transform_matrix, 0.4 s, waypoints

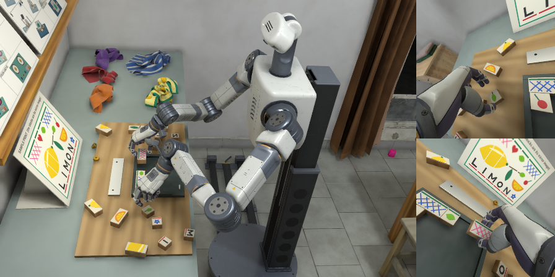R 548 -71 882, 0 -1 -100, 100 0 0, 31, tips 15 24 124, 24 70 125, 7 70 125, -10 43 56, -22 41 51. L 515 198 890, 0 -1 -100, -84 -54 1, 51, tips 15 -14 125, 24 -80 126, 7 -80 125, -10 -40 66, -22 -39 60. Base. Camera 471 1316 2029, -11 -79 -61, -99 8 7
right matrix: -0.003 1.000 -0.004 0.548 1.000 0.003 -0.008 -0.071 -0.008 -0.004 -1.000 0.882; gripper: 0.031; thumb: 0.015 0.024 0.124; index: 0.024 0.070 0.125; middle: 0.007 0.070 0.125; ring: -0.010 0.043 0.056; little: -0.022 0.041 0.051
left matrix: 0.543 -0.839 0.000 0.515 -0.839 -0.543 -0.010 0.198 0.008 0.005 -1.000 0.890; gripper: 0.051; thumb: 0.015 -0.014 0.125; index: 0.024 -0.080 0.126; middle: 0.007 -0.080 0.125; ring: -0.010 -0.040 0.066; little: -0.022 -0.039 0.060
base: 0.000 0.000 0.000

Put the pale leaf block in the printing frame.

right matrix: -0.003 1.000 -0.004 0.548 1.000 0.003 -0.007 -0.070 -0.007 -0.004 -1.000 0.882; gripper: 0.016; thumb: 0.015 0.033 0.122; index: 0.023 0.066 0.124; middle: 0.007 0.065 0.124; little: -0.021 0.041 0.052
left matrix: 0.636 -0.772 0.000 0.516 -0.772 -0.636 -0.003 0.203 0.002 0.001 -1.000 0.858; little: -0.021 -0.039 0.060
